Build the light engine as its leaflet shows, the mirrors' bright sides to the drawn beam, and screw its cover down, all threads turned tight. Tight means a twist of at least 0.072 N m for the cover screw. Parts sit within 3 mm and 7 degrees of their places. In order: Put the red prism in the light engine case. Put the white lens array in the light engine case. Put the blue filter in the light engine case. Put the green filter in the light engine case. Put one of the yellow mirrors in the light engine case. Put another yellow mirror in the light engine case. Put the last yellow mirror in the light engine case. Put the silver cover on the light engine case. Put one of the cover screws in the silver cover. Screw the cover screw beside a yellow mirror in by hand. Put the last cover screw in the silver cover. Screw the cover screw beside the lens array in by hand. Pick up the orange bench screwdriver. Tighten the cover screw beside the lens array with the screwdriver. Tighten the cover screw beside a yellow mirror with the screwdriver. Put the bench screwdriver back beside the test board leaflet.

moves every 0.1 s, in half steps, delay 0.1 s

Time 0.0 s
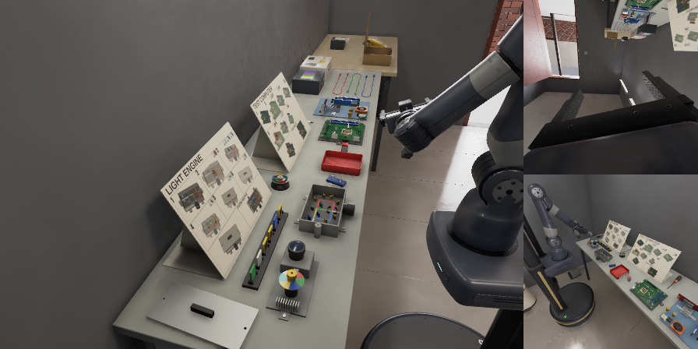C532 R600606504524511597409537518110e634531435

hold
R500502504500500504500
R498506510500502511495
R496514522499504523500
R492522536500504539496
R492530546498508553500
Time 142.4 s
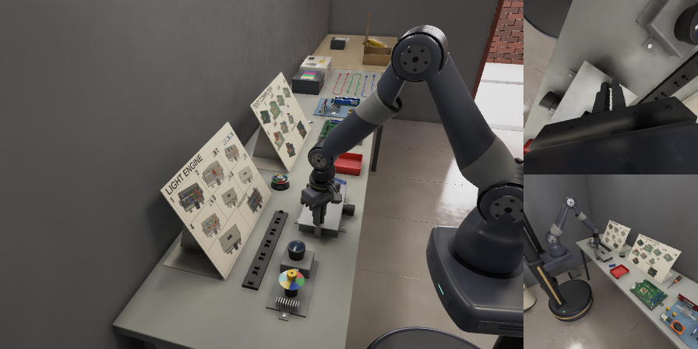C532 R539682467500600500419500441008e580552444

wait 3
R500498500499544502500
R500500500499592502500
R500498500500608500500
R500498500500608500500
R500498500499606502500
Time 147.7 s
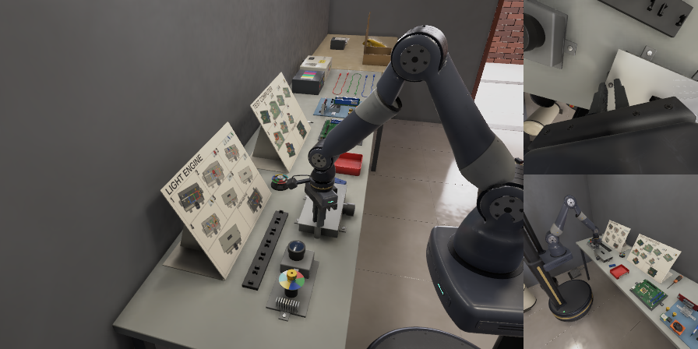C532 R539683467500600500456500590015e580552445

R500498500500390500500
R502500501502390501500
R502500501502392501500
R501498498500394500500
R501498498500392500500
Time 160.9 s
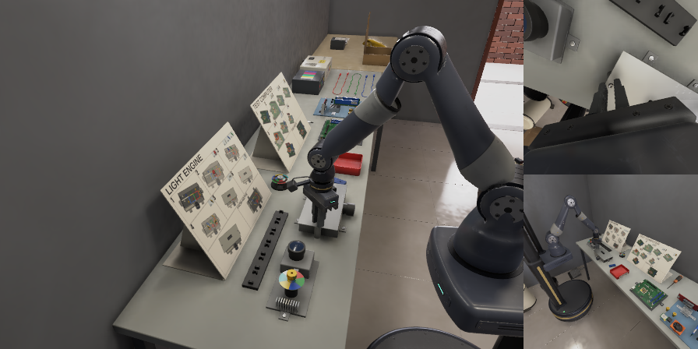C532 R539683467500600500437500578015e579553445

R502498501502390501500
R501498498502392501500
R501500498500392500500
R500500500500392500500
R502498501500390500500
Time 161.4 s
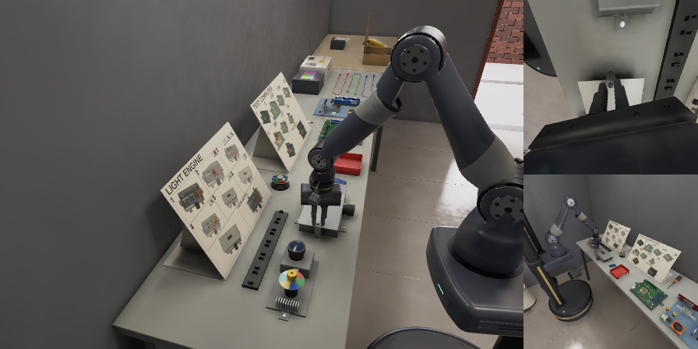C532 R539683467500600500401500486015e579553445

R502498501500416500500
R502500501500460500500
hold
hold
hold
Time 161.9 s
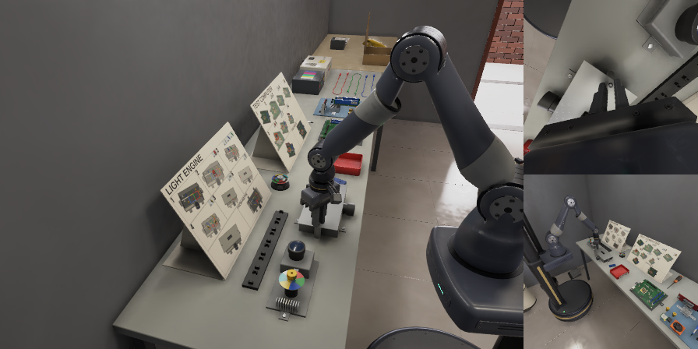C532 R539683467500600500419500441015e579553445

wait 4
R502500501500500500485
hold
hold
hold
R503498499499524502500
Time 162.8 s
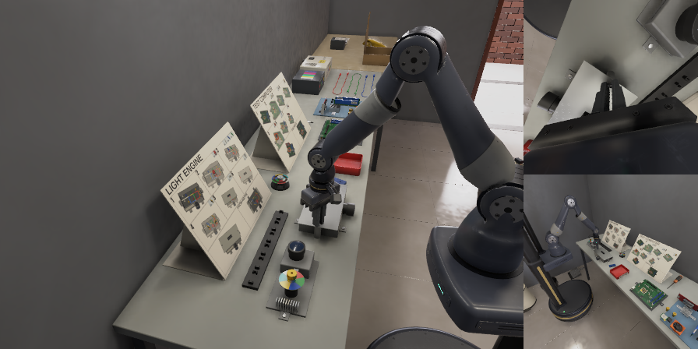C532 R539683467500600500419500441008e579553445

R503498499499568502500
R502498501500598500500
R502498501498606499500
R502498501498610499500
R502498501500608500500
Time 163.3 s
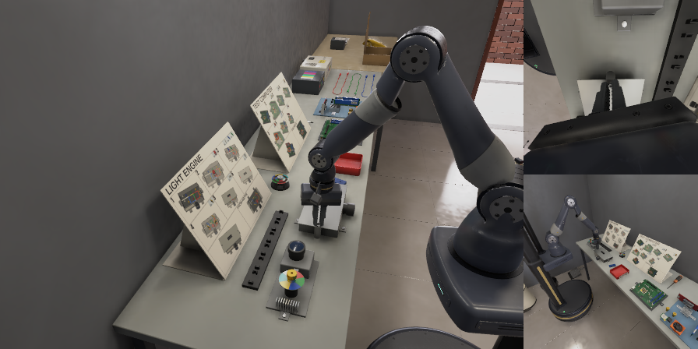C532 R539683467500600499403500523007e579553445

R502498501500610500500
R502498501500610500500
R502498501500610500500
R502498501498608499500
R502498501498610499500
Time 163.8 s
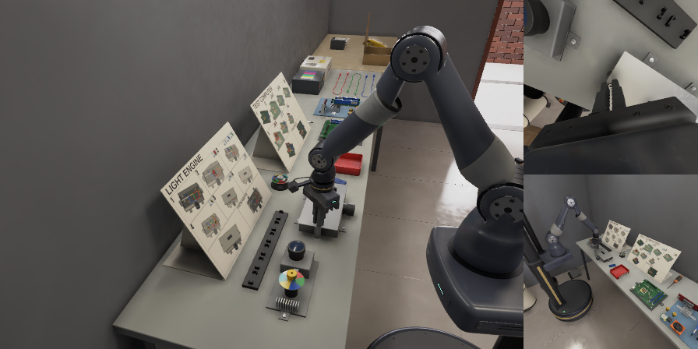C532 R539683467500600500471500596007e579553445

R502498501500608500500
R502498501500610500500
R502498501500610500500
R502498501500608500500
R502498501500610500500
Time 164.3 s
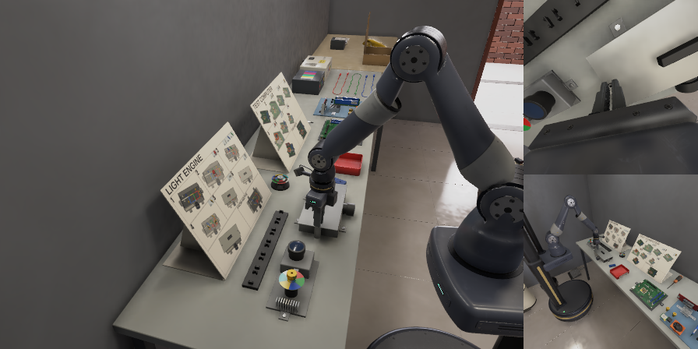C532 R539683467500600500558500581007e579553445

R502498501500612500500
R502498501500610500500
R502498501499608502500
R502498501499610502500
R502498501500608500500
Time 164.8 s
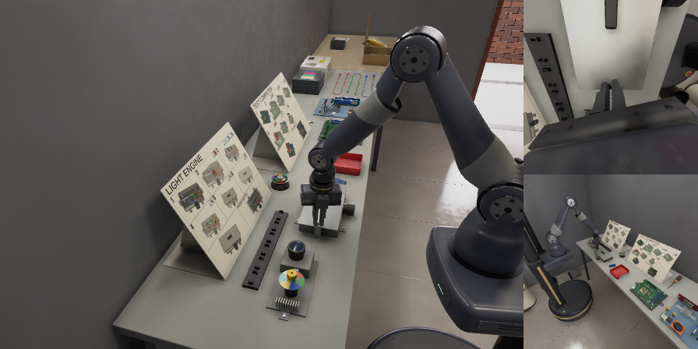C532 R539683467500600500598500480007e579553445

R502498501500610500500
R502498501500610500500
R502498501500608500500
R502498501500610500500
R502498501500610500500
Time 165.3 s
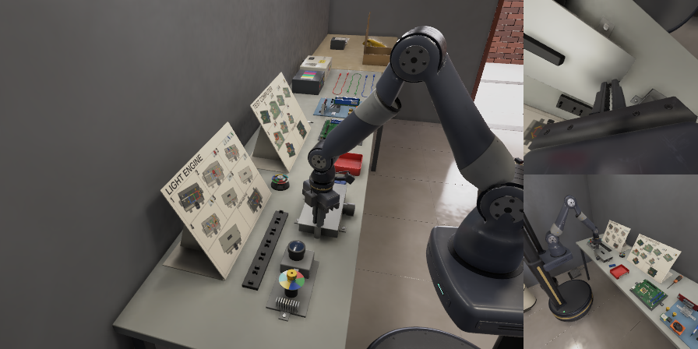C532 R539683467500600500543500410007e579553445

R502498501500586500510
R502498501500540500507
hold
hold
R501500498500474500500
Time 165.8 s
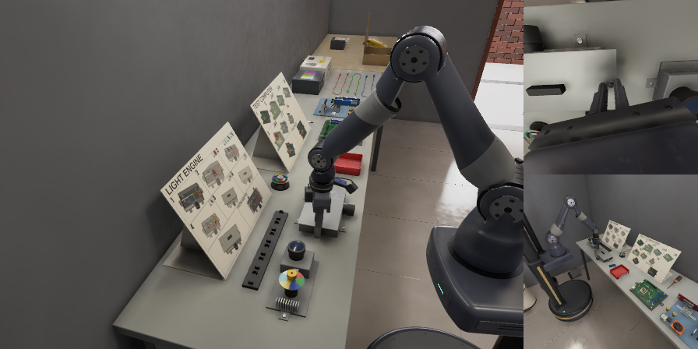C532 R539683467500600500494500400014e579553445

R501500498500430500500
R503500499500402500500
R502498501500394500500
R502498501500390500500
R500500500500392500500
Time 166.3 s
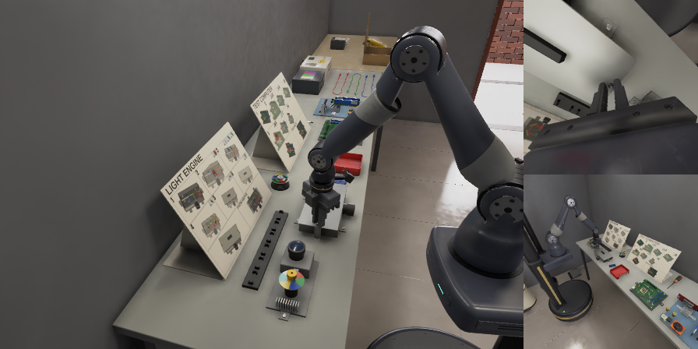C532 R539683467500600500565500424014e579553445

R500500500500390500500
R502498501500390500500
R503498499500392500500
R503500499500390500500
R500500500500390500500
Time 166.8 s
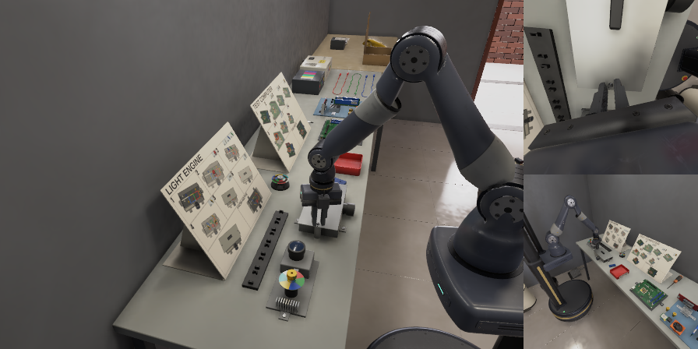C532 R539683467500600500599500517014e579553445

R502498501500392500500
R502498501500392500500
R503500499502390501500
R500500500502392501500
R500498500500392500500
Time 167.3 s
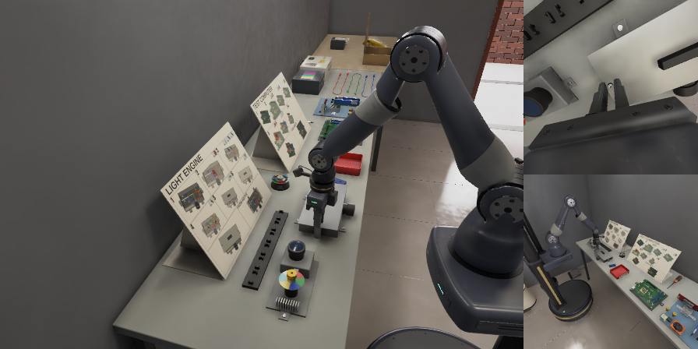C532 R539683467500600500535500594014e579553445

R502498501500392500500
R503500499500390500500
R501500498500390500500
R500498500500390500500
R502498501502390501500
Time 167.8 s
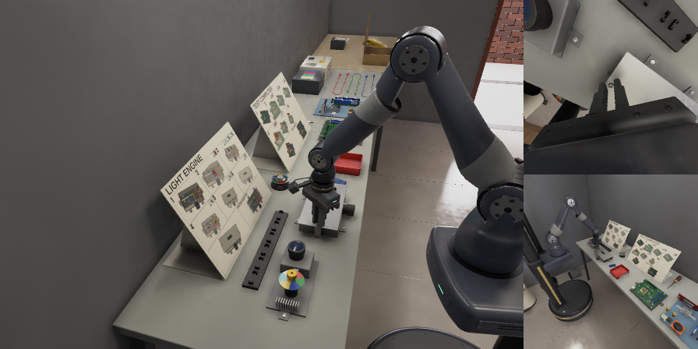C532 R539683467500600499438500578014e579553445

R502498501502390501500
R502500501500392500500
R500500500500392500500
R500500500502390501500
R503498499502390501500
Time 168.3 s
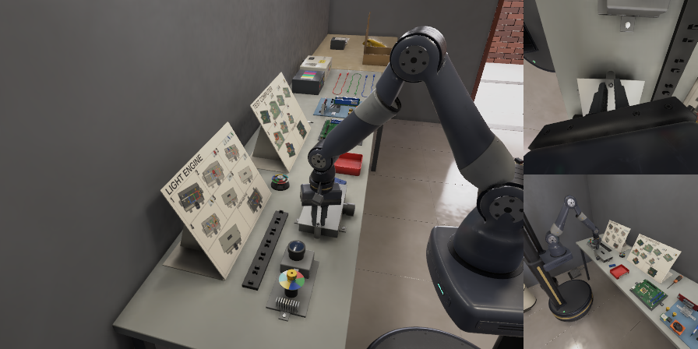C532 R539683467500600500403500476014e579553445

R503498499500416500500
R500498500500460500500
hold
hold
R503500499500502500485
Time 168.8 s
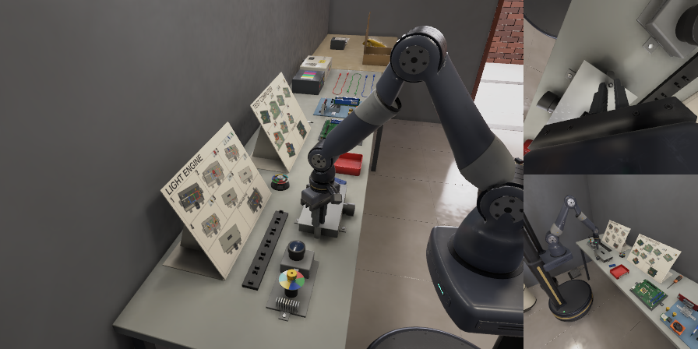C532 R539683467500600500420500440014e579553445

hold
hold
hold
R502500501500506500500
R502500501500544500500
R502500501500584500500
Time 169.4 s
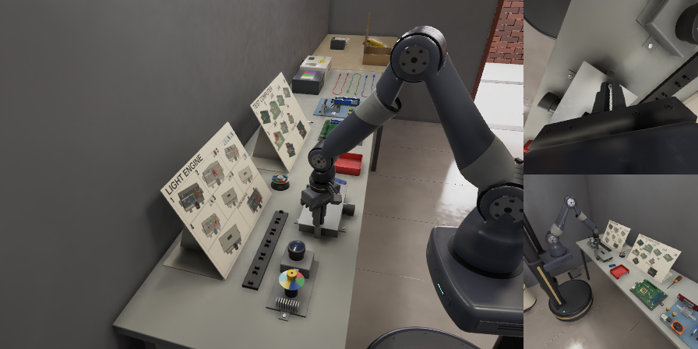C532 R539683467500600500418500442008e579553445

R502500501500602500500
R502500501500606500500
R502500501499604502500
R502500501499606502500
R502500501498604499500
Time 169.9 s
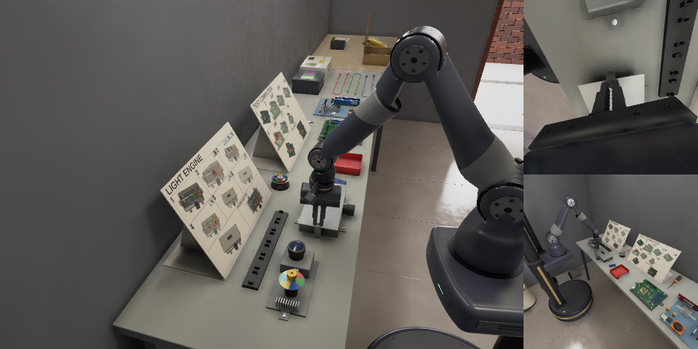C532 R539683467500600500404500530008e579553445

R502500501498604499500
R502500501500606500500
R502500501500604500500
R502500501500606500500
R502500501500608500500
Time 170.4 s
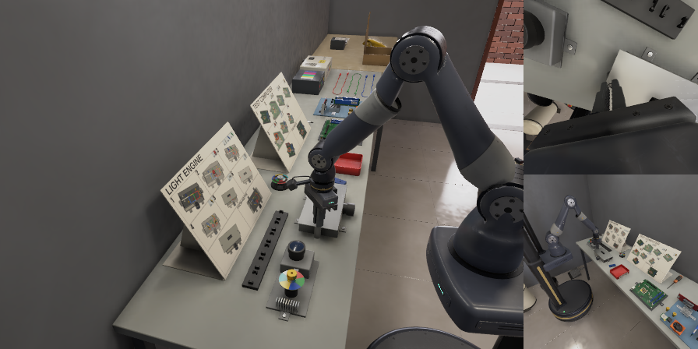C532 R539683467500600500472500596008e579553445

R502500501500606500500
R502500501498606499500
R503500499498604499500
R502500501500606500500
R502500501500606500500
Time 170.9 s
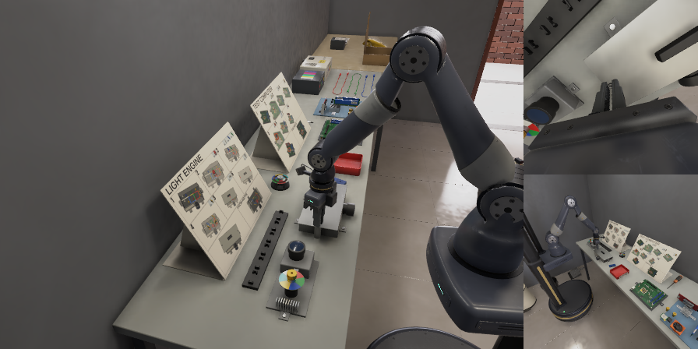C532 R539683467500600500566500575008e579553445

R502500501500606500500
R502500501500606500500
R502500501500606500500
R502500501500604500500
R502500501500598500500
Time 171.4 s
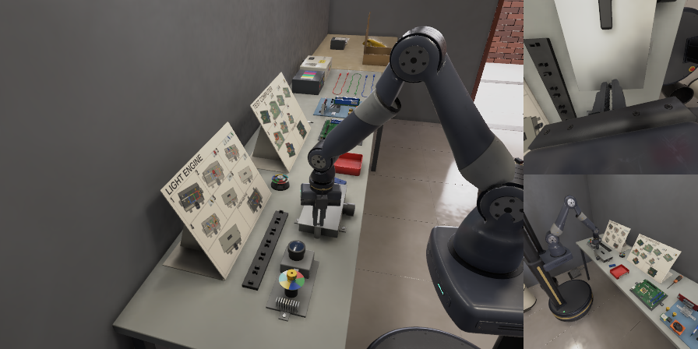C532 R539683467500600500599500484008e579553445

R503498499500562500500
R501498498500522500500
hold
hold
R503498499499500502510
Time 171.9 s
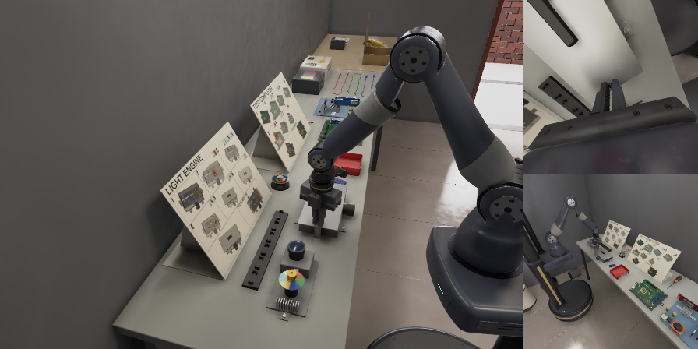C532 R539683467500600500581500441008e579553445

R503498499499500502508
hold
R500500500
R500498500
R500490500
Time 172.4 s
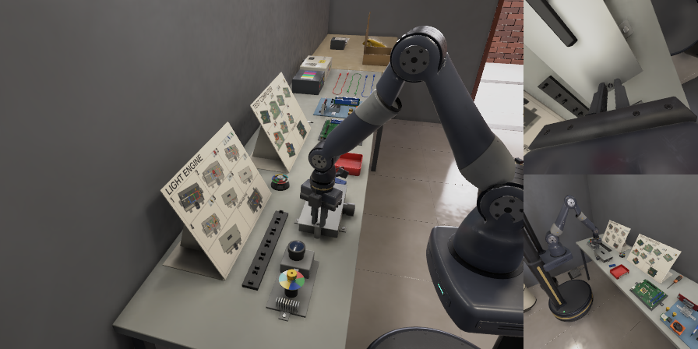C532 R539683467500600500581500441016e579553445

R502476501
R502456501500498500500
R503438499500494500504
R502438494499470504500
R502446490495444507505
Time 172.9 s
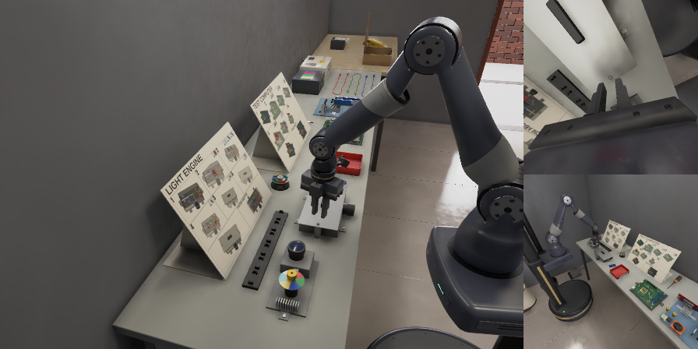C532 R539672467499600500584500445020e584548442

R500464489494432509500
R501478487494428510504
R501490487495426513500
R501494487497426514504
R501496487498426514500
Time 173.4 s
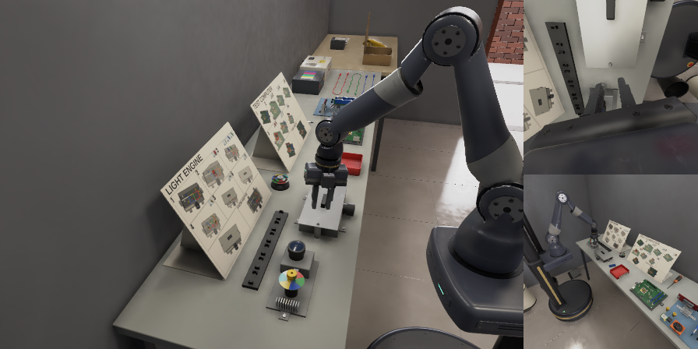C532 R539665463492599491599509508032e592543440

R501498487500428517504
R503498488500428517500
R503498488501428518504
R501498487503426520500
R500498489504430521503
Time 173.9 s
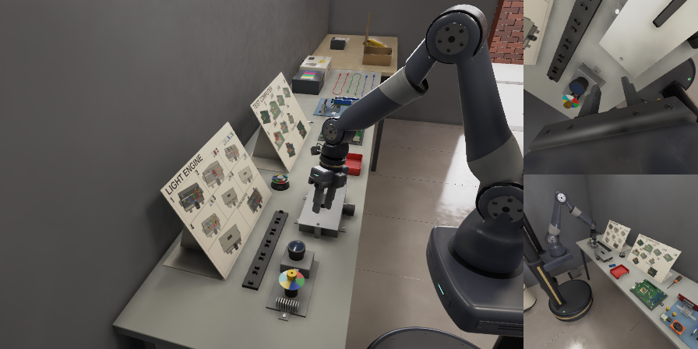C532 R539665460485597483569523569040e594542440

R500500489505440519500
R501500492504450517500
R500498494502466512500
R501498496501478507500
hold
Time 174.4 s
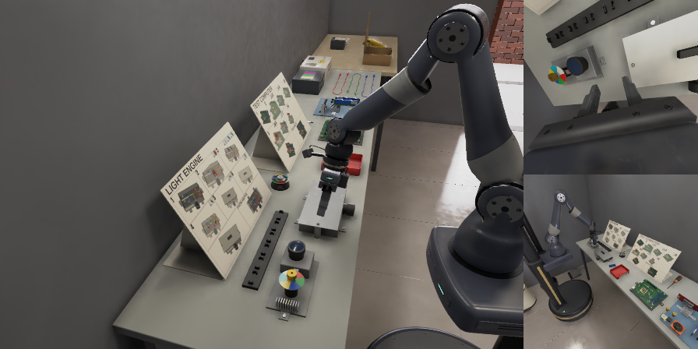C532 R539665457479595477526528593043e595542441

hold
R500500500500500500500
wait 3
B500499500
B500495500
B499490500
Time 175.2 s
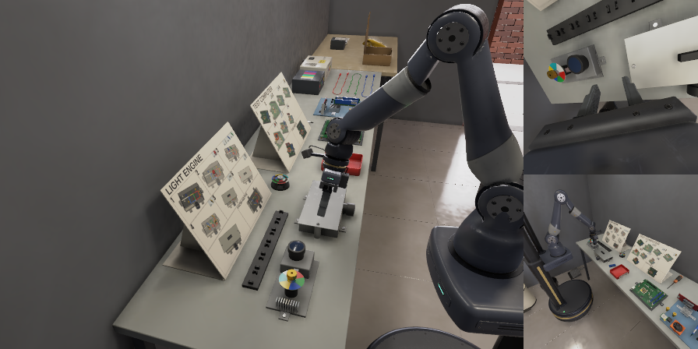C532 R539665458479595477525528593043e595542441

B498485500
B498479500
B498474500
B498470499
B497465499
